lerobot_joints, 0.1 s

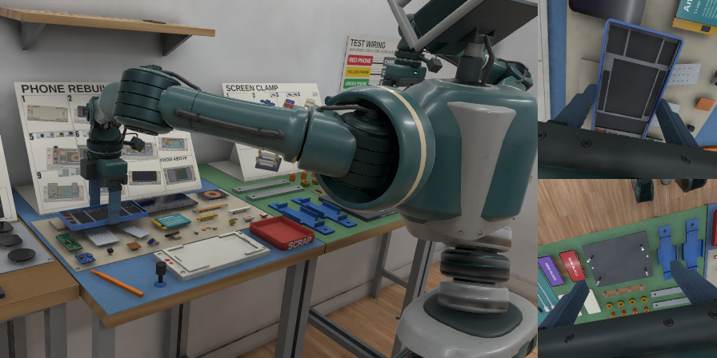R joints 126 68 -91 124 -60 108 -119, 312 -272 271, 0 0 -100, 0 100 0, 110. L joints 100 45 -118 67 -75 73 -73, 562 369 40, 1 0 -100, -100 0 -1, 79. Torso joints 366. Base. Camera -346 793 460, 68 -67 -31, -67 -73 11
{"right_j1.pos": 125.6, "right_j2.pos": 68.3, "right_j3.pos": -91.2, "right_j4.pos": 124.1, "right_j5.pos": -60.1, "right_j6.pos": 108.2, "right_j7.pos": -119.4, "right_grip.pos": 100, "left_j1.pos": 99.6, "left_j2.pos": 45.3, "left_j3.pos": -117.9, "left_j4.pos": 66.5, "left_j5.pos": -75.1, "left_j6.pos": 73.2, "left_j7.pos": -72.7, "left_grip.pos": 72, "t1.pos": 366.3, "forward.pos": 0.0, "left.pos": 0.0, "turn_left.pos": 0.0}

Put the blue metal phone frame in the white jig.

{"right_j1.pos": 125.7, "right_j2.pos": 68.2, "right_j3.pos": -91.2, "right_j4.pos": 124.1, "right_j5.pos": -60.1, "right_j6.pos": 108.3, "right_j7.pos": -119.4, "right_grip.pos": 100, "left_j1.pos": 103.4, "left_j2.pos": 51.4, "left_j3.pos": -119.7, "left_j4.pos": 83.3, "left_j5.pos": -78.8, "left_j6.pos": 72.0, "left_j7.pos": -62.1, "left_grip.pos": 62, "t1.pos": 365.9, "forward.pos": -0.1, "left.pos": 0.2, "turn_left.pos": 0.0}
